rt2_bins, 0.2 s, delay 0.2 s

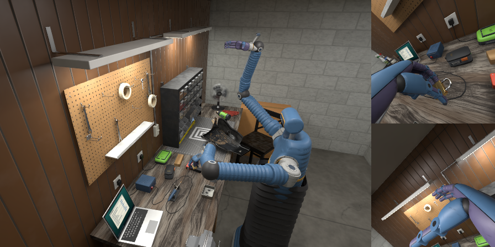R 491 -197 1114, 35 94 -5, 93 -34 11, 116, tips 15 -27 139, 23 111 142, 6 111 142, -11 112 137. L 686 72 160, 18 -5 -98, -75 -65 -10, 39, tips 15 -11 145, 23 -65 142, 7 -65 142, -9 -36 57. Camera 300 1476 1331, 28 -84 -46, -95 -32 1

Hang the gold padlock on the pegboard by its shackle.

0 128 128 128 128 128 128 0 128 128 128 128 128 128 128 128 128 128 128 128 149 133 159 122 117 137 203 128 128 128 128 128 128 128 128 128 128 128 128
